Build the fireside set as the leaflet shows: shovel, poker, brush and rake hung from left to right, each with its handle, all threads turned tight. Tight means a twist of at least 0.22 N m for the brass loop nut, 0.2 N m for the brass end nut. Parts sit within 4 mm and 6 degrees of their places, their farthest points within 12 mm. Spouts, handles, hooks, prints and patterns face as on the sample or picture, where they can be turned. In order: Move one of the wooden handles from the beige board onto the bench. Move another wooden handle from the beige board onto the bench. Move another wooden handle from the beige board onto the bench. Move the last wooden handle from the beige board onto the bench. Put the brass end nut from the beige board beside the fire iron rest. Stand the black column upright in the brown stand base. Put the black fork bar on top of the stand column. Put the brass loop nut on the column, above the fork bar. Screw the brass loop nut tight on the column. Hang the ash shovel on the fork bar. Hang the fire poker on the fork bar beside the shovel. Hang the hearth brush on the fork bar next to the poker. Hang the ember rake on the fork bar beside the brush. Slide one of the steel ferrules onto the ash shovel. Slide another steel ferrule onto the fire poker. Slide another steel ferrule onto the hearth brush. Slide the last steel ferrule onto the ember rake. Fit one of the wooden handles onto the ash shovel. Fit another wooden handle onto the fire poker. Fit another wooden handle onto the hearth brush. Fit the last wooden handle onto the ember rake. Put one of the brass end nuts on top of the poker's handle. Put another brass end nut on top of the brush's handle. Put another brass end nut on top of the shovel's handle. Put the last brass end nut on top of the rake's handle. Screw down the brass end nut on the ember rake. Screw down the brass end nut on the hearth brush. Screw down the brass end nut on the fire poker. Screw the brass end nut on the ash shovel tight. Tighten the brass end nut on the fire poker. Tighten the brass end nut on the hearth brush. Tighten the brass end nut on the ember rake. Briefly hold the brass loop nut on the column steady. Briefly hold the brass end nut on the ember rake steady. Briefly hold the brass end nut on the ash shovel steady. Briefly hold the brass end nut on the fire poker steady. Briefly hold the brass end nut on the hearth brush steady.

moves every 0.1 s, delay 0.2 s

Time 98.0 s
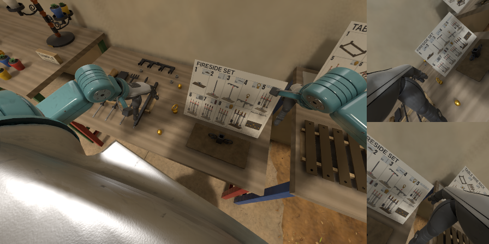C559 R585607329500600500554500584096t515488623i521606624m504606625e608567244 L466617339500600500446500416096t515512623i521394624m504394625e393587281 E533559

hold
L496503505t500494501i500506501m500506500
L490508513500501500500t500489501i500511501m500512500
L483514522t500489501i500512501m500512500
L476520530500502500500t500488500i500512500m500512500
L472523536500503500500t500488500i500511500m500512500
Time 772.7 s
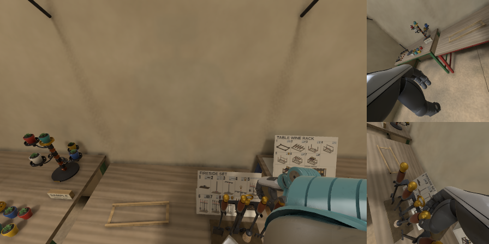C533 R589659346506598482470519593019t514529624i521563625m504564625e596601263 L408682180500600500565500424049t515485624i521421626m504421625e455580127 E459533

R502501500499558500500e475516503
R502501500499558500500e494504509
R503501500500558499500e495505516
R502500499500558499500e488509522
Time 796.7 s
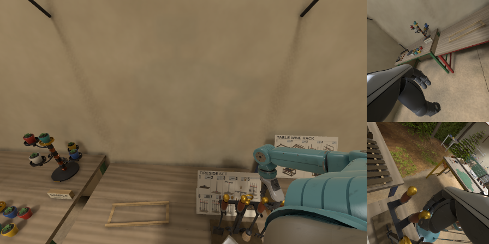C533 R590659346493598517534519408020t515529624i521564625m504564625e608569308 L408682180500600500565500424049t515485624i521421626m504421625e456580127 E459533

R497500499500553501500
R497500500500553501500t501510497e503512482
R497500500500553500500m500496499
R497500500500553500500
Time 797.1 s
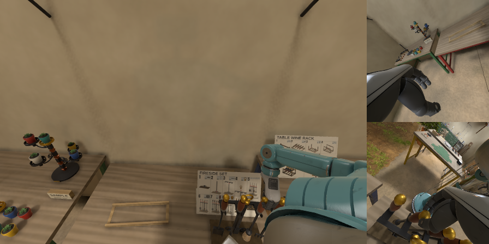C533 R590659345505598519473519406020t515529624i521564625m504563625e609575302 L408682180500600500565500424049t515485624i521421626m504421625e455580127 E459533

R497500501500553500500
R498500501500553500500t501512497m500496498
R498500502500553500500t501513497i499493498m500495498
R498500502500553500500t501514496i499492498
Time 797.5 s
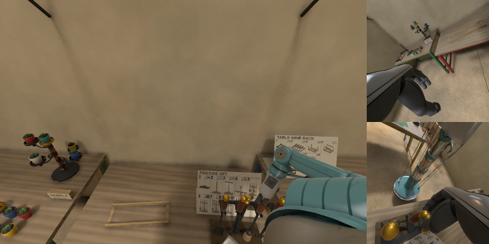C533 R589659345517598510414519452020t515529624i521564625m504563625e610580292 L408682180500600500565500424049t515485624i521421626m504421625e455580127 E459533

R499500502500554500500
R499500502500554500500e499506468
R499500502500553501500
R500500502500553501500
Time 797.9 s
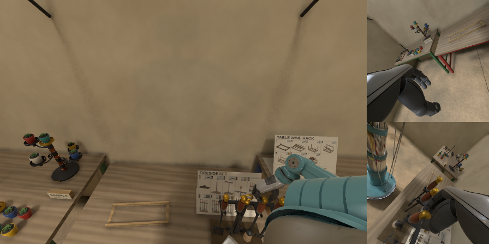C533 R589659346519598495406520527019t515529624i521564625m503563625e610585278 L408682180500600500565500424049t515485624i521421626m504421625e455580127 E459533

R500500502500554500500e485520472
R500500502500554500500
R501500502500553500500
R502500502500553500500
